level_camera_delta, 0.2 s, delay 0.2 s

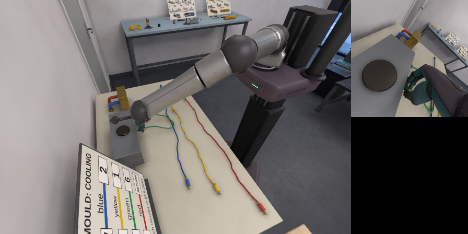R -169 590 523, 2 100 1, -30 0 95, 8, tips 15 33 124, 24 57 126, 6 55 125, -10 43 56, -22 42 51. Base. Camera 648, -1 70 71, 100 1 0

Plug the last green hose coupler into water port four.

R491499494500499502492t502523492i498488495m500490495r500500500l501500500 B500500500
